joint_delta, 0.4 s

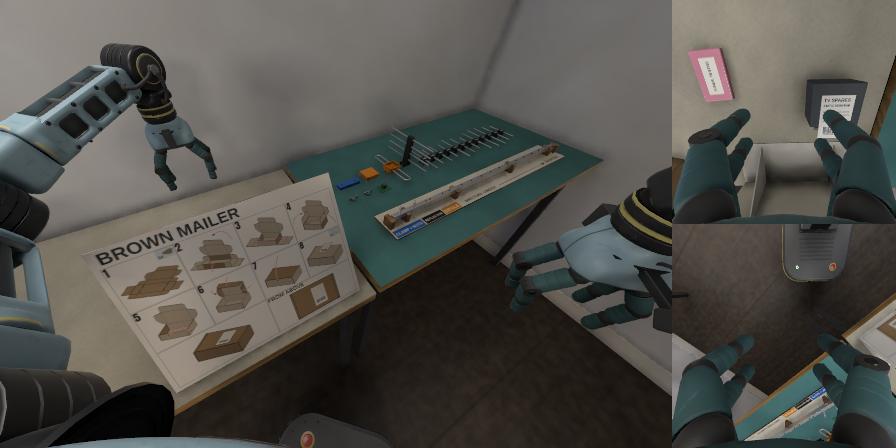R joints 98 64 -70 128 110 -109 -22, 345 -217 257, 0 0 -100, 0 100 0, 65, tips 19 -39 131, 19 43 131, -19 41 131, -19 -42 131. L joints 100 64 -86 68 -91 104 -43, 512 481 220, 1 0 -100, 69 -73 1, 77, tips 19 50 134, 19 -44 135, -19 -45 135, -19 44 135. Torso joints 632. Base. Camera 131 21 553, 67 18 -72, 25 -97 0

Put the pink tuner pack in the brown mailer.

R500499500500499500500466t500516500i500481500m500482500r500519500 L443619489503490434410526t500511498i500484497m500485497r500516497 B500500500
